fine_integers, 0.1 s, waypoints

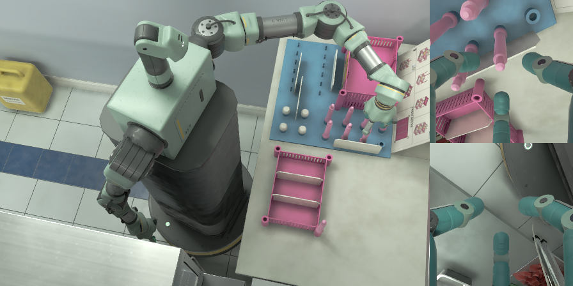R -71 -290 479, -3 7 -100, 89 46 0, 40, tips 0 -28 147, 24 14 147, -24 14 147. L 581 318 1033, 1 -1 -100, 95 31 0, 48, tips 0 32 147, 28 -16 146, -28 -16 147. Base. Camera 525 -447 2428, -25 31 -92, 88 47 -8
-7144,-28963,47901,-16006,-26284,-665,3981,0,-2809,14655,2420,1371,14658,-2417,1375,14657,58080,31847,103298,18435,25342,-29,4778,0,3171,14658,2774,-1609,14647,-2777,-1568,14665,0,0,0

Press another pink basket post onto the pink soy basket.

-7143,-28975,47874,-16057,-26259,-782,4010,0,-2829,14671,2422,1368,14657,-2423,1370,14658,58098,31952,103258,18433,25363,15,4744,0,3140,14648,2800,-1637,14690,-2721,-1551,14644,53,-53,-3
